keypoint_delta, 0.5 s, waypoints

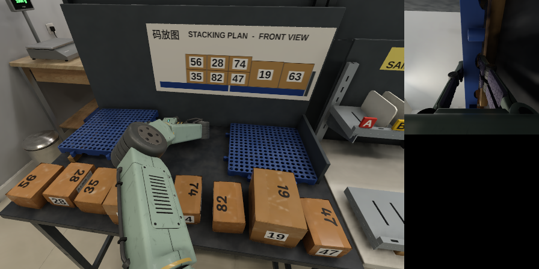R -247 473 647, -98 8 15, 8 100 -1, 27. Base. Head -1 38. Camera 1353, 0 61 79, 100 0 0

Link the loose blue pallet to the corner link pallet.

R503388431508515534510503532 B500500500 E499500
